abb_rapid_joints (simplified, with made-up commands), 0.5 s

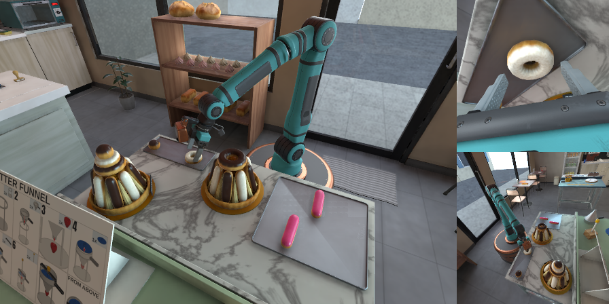R joints 35 -7 125 -4 37 9, 526 -336 819, 32 -28 -90, 65 76 0, 88. Camera 1161 155 1444, -70 -35 -62, -44 90 0
MoveAbsJ [34.8,-7.3,124.8,-4.2,37.3,8.7], v10, fine, tool0;
g_MoveTo 88.0;

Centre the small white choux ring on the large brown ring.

MoveAbsJ [34.8,-6.7,125.8,-4.7,35.7,9.5], v30, fine, tool0;
